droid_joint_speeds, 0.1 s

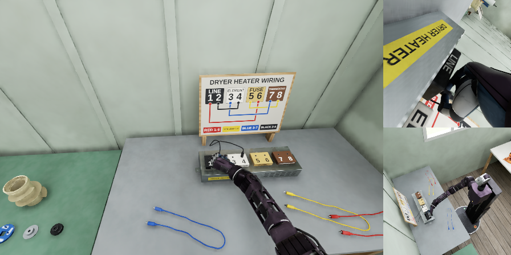R joints 22 20 -23 57 -43 28 -21, 625 -158 918, 99 -7 -14, 7 100 0, 2, tips 14 28 90, 15 47 92, 5 37 53, -9 36 47, -18 35 43. Torso joints 810. Base. Head -3 42. Camera 133 -8 1538, 74 -4 -67, -5 -100 0

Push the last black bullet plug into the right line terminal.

[-0.02, 0.04, -0.02, 0.08, 0.00, -0.04, 0.05, 0.94, 0.000, -0.024, 0.001, 0.000, 0.020, 0.000, 0.000, 0.000, 0.000, 0.000, 0.000, 0.000, 0.000, 0.000, 0.000, 0.001, 0.000, 0.000, 0.00, 0.00, 0.00]
